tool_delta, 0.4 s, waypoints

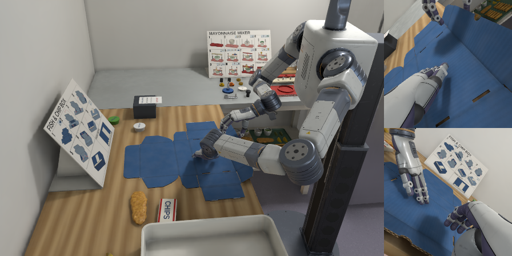R 176 743 1189, -35 93 -5, -93 -35 -12, 59, tips 13 4 124, 21 78 125, 4 79 125, -12 79 122, -27 81 109. L 78 802 1002, 0 100 -7, 14 -7 -99, 31, tips 55 -104 75, 26 -143 97, 4 -156 99, -18 -145 97, -40 -122 87. Base. Camera 797, 1 51 86, 100 -1 0

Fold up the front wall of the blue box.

R500554508518500500481t503520499i500501500m500500500r500501500l500500500 L504503511492502503485t500500500i501497494m506519518r500501500l499498497 B500500500
